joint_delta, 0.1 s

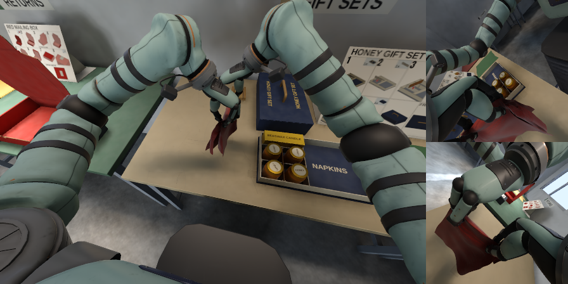R joints 84 21 -34 80 117 -108 11, 513 61 230, 0 0 -100, -1 100 0, 0, tips 18 31 104, 17 43 105, 2 39 105. L joints 76 51 -37 114 129 -97 17, 425 60 230, 0 1 -100, -1 100 1, 1, tips 10 -29 104, 21 -40 105, 4 -45 105. Torso joints 201. Base. Camera 165 22 510, 56 16 -82, 22 -97 -4

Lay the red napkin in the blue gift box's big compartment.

R500499500499499500499500t498519492i500487495m502493496 L498499500500499500498499t505483494i496510495m500506497 B501449500
